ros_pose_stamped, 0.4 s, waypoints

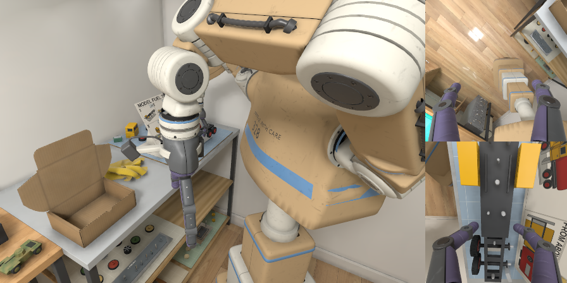R 114 -703 84, 0 0 -100, 69 -72 0, 63, tips 0 -40 146, 0 40 147. L 364 187 377, 0 0 -100, 0 -100 0, 126, tips 0 75 146, 0 -74 147. Base. Camera 423 532 690, -27 -85 -46, -96 29 3
right_pose: {position: {x: 0.1141, y: -0.7032, z: 0.0837}, orientation: {x: -0.928, y: -0.371, z: 0.000, w: 0.002}}
right_gripper: {position: 0.0633}
right_thumb: {thumb_x: 0.0000, thumb_y: -0.0403, thumb_z: 0.1463}
right_index: {index_x: 0.0000, index_y: 0.0396, index_z: 0.1465}
left_pose: {position: {x: 0.3643, y: 0.1872, z: 0.3770}, orientation: {x: -1.000, y: 0.000, z: 0.001, w: 0.000}}
left_gripper: {position: 0.1261}
left_thumb: {thumb_x: 0.0000, thumb_y: 0.0746, thumb_z: 0.1460}
left_index: {index_x: 0.0000, index_y: -0.0740, index_z: 0.1466}
base: {forward: 0.0000, left: 0.0000, turn_left: 0.000}

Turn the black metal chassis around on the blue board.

right_pose: {position: {x: 0.1142, y: -0.7033, z: 0.0842}, orientation: {x: -0.928, y: -0.372, z: 0.000, w: 0.002}}
right_gripper: {position: 0.0505}
right_thumb: {thumb_x: 0.0000, thumb_y: -0.0330, thumb_z: 0.1464}
right_index: {index_x: 0.0000, index_y: 0.0327, index_z: 0.1465}
left_pose: {position: {x: 0.3644, y: 0.1873, z: 0.3770}, orientation: {x: -1.000, y: 0.000, z: 0.001, w: 0.001}}
